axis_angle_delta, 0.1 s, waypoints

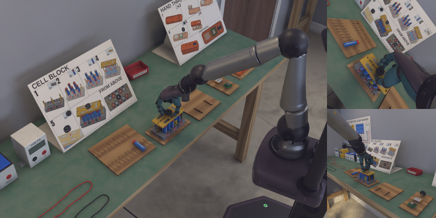R 536 74 94, -1 -1 -100, 99 16 -1, 36, tips 15 21 124, 24 73 125, 6 72 125, -10 40 66, -22 39 59. Base. Camera 24 1193 1235, 32 -67 -68, -89 -45 2

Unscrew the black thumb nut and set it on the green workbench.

position: 0.1 0.1 0.1; rotation: 0.00 -0.01 -1.00 30.9; gripper: 3.6; index: 0.0 0.0 0.0; middle: 0.0 0.0 0.0; ring: 0.0 0.1 -0.1; little: 0.0 0.0 0.0
base: 0.0 0.0 0.0
